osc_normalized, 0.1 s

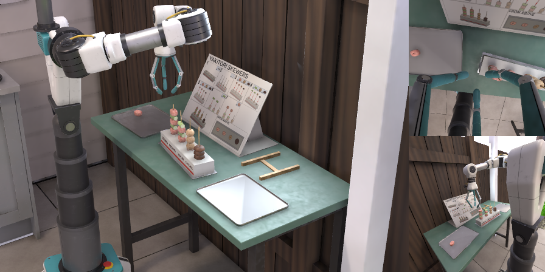R 401 16 216, -1 0 -100, -22 -98 0, 40, tips 0 -26 199, 23 13 199, -23 13 200. Base. Camera -358 -2137 1156, 35 82 -45, 92 -40 -1

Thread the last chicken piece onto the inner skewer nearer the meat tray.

[-0.022, 0.144, -0.079, -0.010, 0.007, 0.062, 0.54, 0.000, 0.000, 0.000, 0.000, 0.000, 0.000, 0.000, 0.000, 0.000, 0.000, 0.000, 0.000]
